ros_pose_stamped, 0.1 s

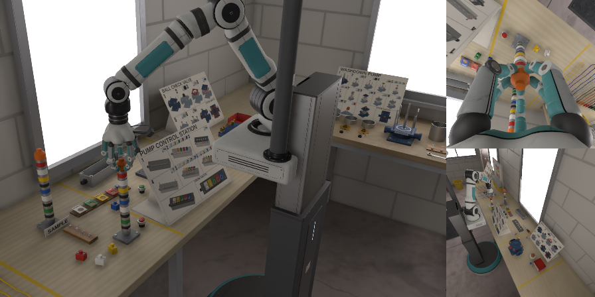R 387 410 1073, 0 1 -100, 45 89 0, 30, tips 0 -23 147, 22 -7 148, 13 18 148, -14 19 148, -23 -8 147. Base. Camera -506 1332 1744, 44 -79 -43, -86 -51 4
pose: {position: {x: 0.3868, y: 0.4097, z: 1.0733}, orientation: {x: -0.230, y: -0.973, z: -0.003, w: 0.001}}
gripper: {position: 0.0299}
thumb: {thumb_x: 0.0000, thumb_y: -0.0233, thumb_z: 0.1472}
index: {index_x: 0.0223, index_y: -0.0070, index_z: 0.1476}
middle: {middle_x: 0.0130, middle_y: 0.0182, middle_z: 0.1476}
ring: {ring_x: -0.0136, ring_y: 0.0187, ring_z: 0.1477}
little: {little_x: -0.0233, little_y: -0.0078, little_z: 0.1469}
base: {forward: 0.0000, left: 0.0000, turn_left: 0.000}

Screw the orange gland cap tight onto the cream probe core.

pose: {position: {x: 0.3863, y: 0.4095, z: 1.0724}, orientation: {x: -0.318, y: -0.948, z: -0.002, w: 0.001}}
gripper: {position: 0.0131}
thumb: {thumb_x: 0.0000, thumb_y: -0.0128, thumb_z: 0.1416}
index: {index_x: 0.0073, index_y: -0.0025, index_z: 0.1390}
middle: {middle_x: 0.0041, middle_y: 0.0057, middle_z: 0.1390}
ring: {ring_x: -0.0041, ring_y: 0.0062, ring_z: 0.1391}
little: {little_x: -0.0093, little_y: -0.0033, little_z: 0.1393}
base: {forward: 0.0000, left: 0.0001, turn_left: 0.000}
